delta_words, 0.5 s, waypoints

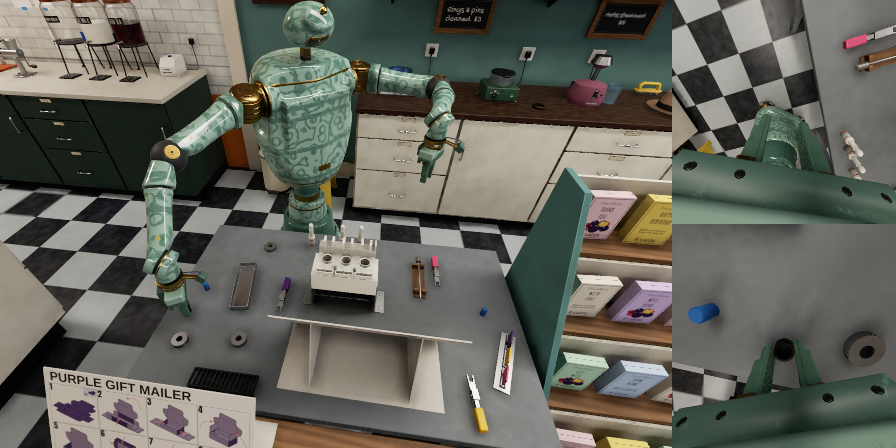R -452 838 570, 1 100 0, 37 0 -93, 26. L 326 621 976, -1 100 0, -61 0 -79, 34. Base. Camera 858, 0 66 76, 100 -1 0

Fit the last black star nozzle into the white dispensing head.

R right 11 up 13 away 2 ccw 1 tipleft 1 close 6 L right 0 B500500500
